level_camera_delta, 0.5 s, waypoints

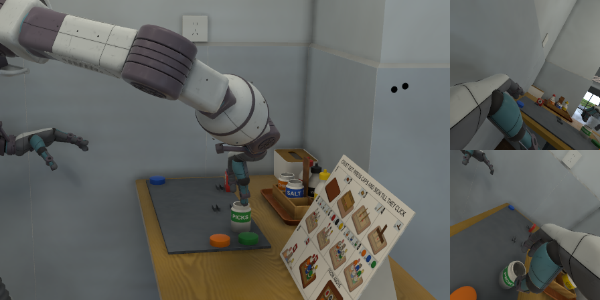R 56 553 1694, 5 99 15, -20 -14 97, 60, tips 21 17 153, 34 98 155, 9 98 155. L -478 537 1981, 85 38 -37, -49 29 -82, 119, tips 21 14 152, 30 -130 154, 6 -130 154. Base. Camera 672, 1 25 97, 100 -2 0

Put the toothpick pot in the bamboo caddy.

R500500500500500500501t500500500i500500500m500500500 L500500499501501500500i500500500m500500500 B500500500
